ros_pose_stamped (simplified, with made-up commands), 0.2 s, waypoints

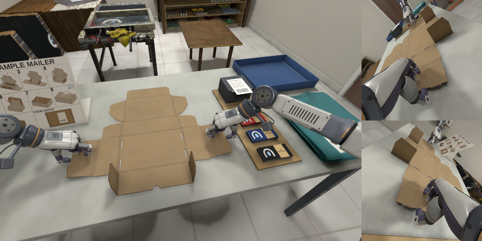R 516 -252 12, 2 8 -100, 20 98 8, 28, tips 16 17 107, 16 75 107, 6 44 74, -10 40 66, -21 39 60. L 532 264 12, 1 -8 -100, -14 99 -9, 28, tips 16 -16 108, 17 -75 107, 6 -44 74, -10 -40 66, -21 -39 60. Base. Head -12 46. Camera 129 -17 552, 68 -14 -72, -21 -98 0
right_pose: {position: {x: 0.5156, y: -0.2523, z: 0.0124}, orientation: {x: 0.101, y: 0.994, z: 0.040, w: 0.004}}
right_gripper: {position: 0.0279}
right_thumb: {thumb_x: 0.0164, thumb_y: 0.0166, thumb_z: 0.1075}
right_index: {index_x: 0.0165, index_y: 0.0753, index_z: 0.1074}
right_middle: {middle_x: 0.0062, middle_y: 0.0437, middle_z: 0.0744}
right_ring: {ring_x: -0.0097, ring_y: 0.0404, ring_z: 0.0661}
right_little: {little_x: -0.0209, little_y: 0.0394, little_z: 0.0596}
left_pose: {position: {x: 0.5323, y: 0.2636, z: 0.0124}, orientation: {x: -0.072, y: 0.996, z: -0.043, w: 0.004}}
left_gripper: {position: 0.0282}
left_thumb: {thumb_x: 0.0158, thumb_y: -0.0163, thumb_z: 0.1077}
left_index: {index_x: 0.0165, index_y: -0.0752, index_z: 0.1074}
left_middle: {middle_x: 0.0060, middle_y: -0.0437, middle_z: 0.0743}
left_ring: {ring_x: -0.0096, ring_y: -0.0399, ring_z: 0.0664}
left_little: {little_x: -0.0215, little_y: -0.0387, little_z: 0.0598}
base: {forward: 0.0000, left: 0.0000, turn_left: 0.000}
head: {pan: -0.209, tilt: 0.803}

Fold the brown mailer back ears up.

right_pose: {position: {x: 0.5157, y: -0.2420, z: 0.0329}, orientation: {x: 0.101, y: 0.994, z: 0.042, w: 0.004}}
right_gripper: {position: 0.0249}
right_thumb: {thumb_x: 0.0175, thumb_y: 0.0201, thumb_z: 0.1059}
right_index: {index_x: 0.0165, index_y: 0.0753, index_z: 0.1073}
right_middle: {middle_x: 0.0063, middle_y: 0.0437, middle_z: 0.0745}
right_little: {little_x: -0.0206, little_y: 0.0395, little_z: 0.0597}
left_pose: {position: {x: 0.5315, y: 0.2529, z: 0.0328}, orientation: {x: -0.072, y: 0.996, z: -0.044, w: 0.004}}
left_gripper: {position: 0.0249}
left_thumb: {thumb_x: 0.0169, thumb_y: -0.0195, thumb_z: 0.1055}
left_index: {index_x: 0.0165, index_y: -0.0753, index_z: 0.1073}
left_middle: {middle_x: 0.0061, middle_y: -0.0437, middle_z: 0.0744}
left_ring: {ring_x: -0.0096, ring_y: -0.0399, ring_z: 0.0665}
left_little: {little_x: -0.0213, little_y: -0.0388, little_z: 0.0599}
